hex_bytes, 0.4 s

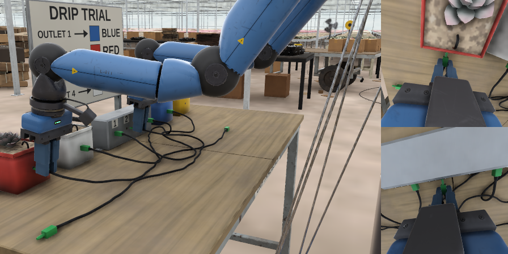R -150 291 1113, -14 99 6, 40 0 92, 12. L -303 289 764, -14 99 6, 40 0 91, 12. Base. Camera 1144, 0 25 97, 100 -1 0

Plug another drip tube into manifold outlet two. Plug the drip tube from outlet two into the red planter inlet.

8917CB82C800800800FFF885830828800800800FFF800800800
